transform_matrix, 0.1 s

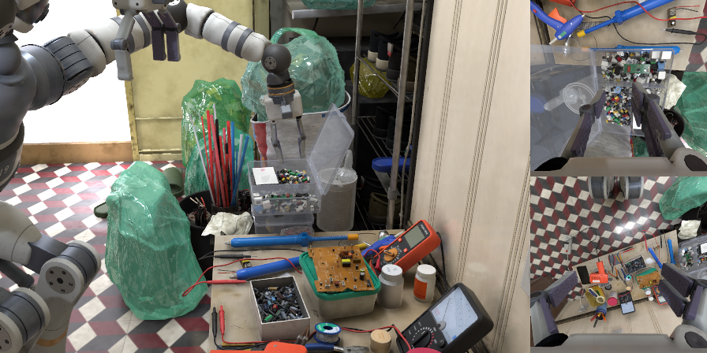R 406 13 522, 0 0 -100, 0 100 0, 120. L 513 483 217, 14 5 -99, -92 -37 -15, 42. Camera 827 -745 722, -27 87 -41, 96 29 -1
right matrix: -1.000 0.001 0.001 0.406 0.001 1.000 0.000 0.013 -0.001 0.000 -1.000 0.522; gripper: 0.120
left matrix: 0.371 -0.918 0.143 0.513 -0.928 -0.368 0.049 0.483 0.008 -0.151 -0.989 0.217; gripper: 0.042

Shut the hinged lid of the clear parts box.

right matrix: -1.000 0.001 0.002 0.406 0.001 1.000 0.000 0.013 -0.002 0.000 -1.000 0.523
left matrix: 0.379 -0.892 0.246 0.528 -0.925 -0.366 0.101 0.516 0.000 -0.266 -0.964 0.263
